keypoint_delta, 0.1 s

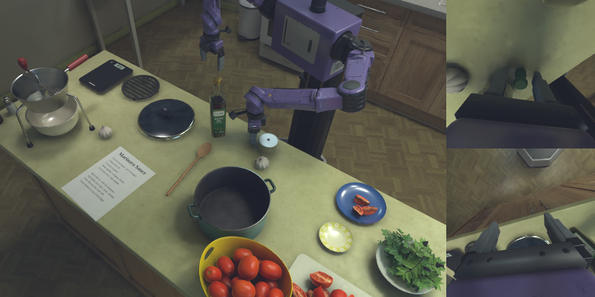R -44 954 1350, 0 100 0, 72 0 -69, 94. L 128 1095 1034, 0 100 0, 5 0 100, 52. Base. Camera 1116, 0 75 66, 100 -1 0

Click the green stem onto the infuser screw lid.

R500500500 L500501500500501500500501500 B500500500
